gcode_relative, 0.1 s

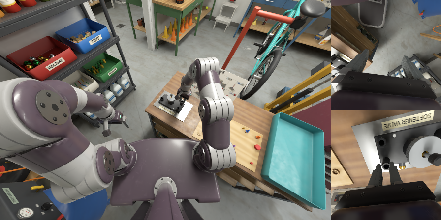R 503 -154 100, -1 1 -100, 57 82 0, 23. L 236 248 280, 0 0 -100, 0 100 0, 94. Base. Camera 7 -2 855, 48 -1 -88, -3 -100 0

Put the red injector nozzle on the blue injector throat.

T1 G91 G1 X-1.5 Y-1.4 Z6.8 A0.0 B0.0 C0.0 S26.0
